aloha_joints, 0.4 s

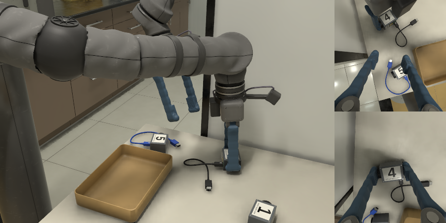R joints 76 -11 -91 45 -132 92 8, 613 122 24, 9 4 -100, 36 -93 0, 58. L joints 109 43 -129 130 -141 62 -119, 476 146 105, 40 -16 -90, -37 -93 0, 58. Camera 755 -544 476, -38 81 -45, 91 42 -1
[1.904, 0.750, -2.247, 2.277, -2.466, 1.081, -2.069, 0.47, 1.322, -0.186, -1.587, 0.782, -2.299, 1.600, 0.148, 0.47]

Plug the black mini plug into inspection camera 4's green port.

[1.903, 0.750, -2.247, 2.277, -2.466, 1.081, -2.069, 0.47, 1.319, -0.182, -1.581, 0.784, -2.295, 1.596, 0.146, 0.63]
